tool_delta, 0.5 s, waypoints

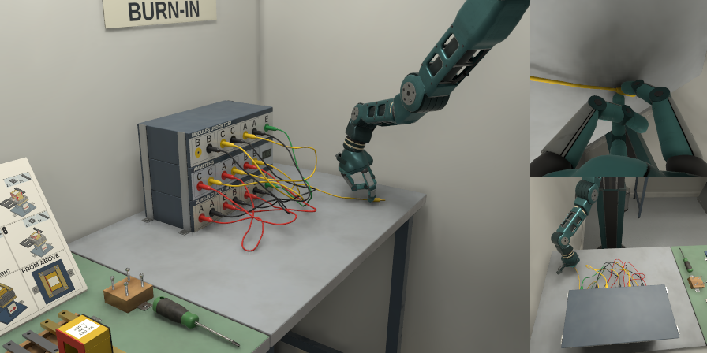R 295 578 1434, 37 93 -6, 92 -37 -15, 19, tips 0 30 106, 12 7 152, -9 5 150. Base. Camera 1441, 0 34 94, 100 1 0

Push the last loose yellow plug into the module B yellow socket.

R500500501500500500501t500500500i478488484m521488484 B500500500
